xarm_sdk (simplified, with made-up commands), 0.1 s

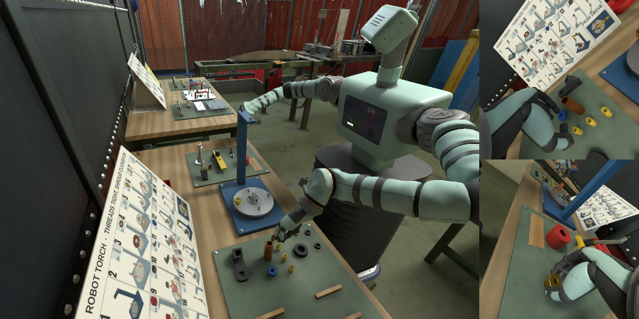R 429 -399 24, 0 0 -100, 63 78 0, 22, tips 13 20 105, 20 52 105, 5 56 105. L 514 226 86, 0 0 -100, -98 -19 0, 12, tips 14 -22 90, 14 -56 91, 5 -37 62. Base. Camera 781 569 624, -28 -79 -55, -95 32 1
right.set_servo_cartesian([429.5, -399.5, 24.0, -180.0, -0.3, 141.1])
right.set_gripper_position(227)
right.move_thumb(12.8, 19.7, 104.5)
right.move_index(20.2, 51.9, 105.4)
right.move_middle(5.2, 55.7, 104.6)
left.set_servo_cartesian([513.5, 225.9, 85.6, 179.9, -0.1, -79.2])
left.set_gripper_position(128)
left.move_thumb(14.2, -21.8, 90.5)
left.move_index(14.4, -56.4, 91.4)
left.move_middle(5.4, -36.7, 62.1)
base.move(0.0, 0.0, 0.0)

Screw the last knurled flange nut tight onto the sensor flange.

right.set_servo_cartesian([429.4, -399.6, 23.9, -179.9, -0.3, 141.1])
right.set_gripper_position(39)
right.move_thumb(13.8, 30.7, 102.5)
right.move_index(19.2, 50.1, 104.4)
right.move_middle(5.2, 51.7, 103.6)
left.set_servo_cartesian([513.5, 225.7, 85.7, 179.9, -0.1, -79.2])
left.set_gripper_position(130)
left.move_thumb(14.3, -21.8, 90.5)
left.move_middle(5.4, -36.1, 62.0)
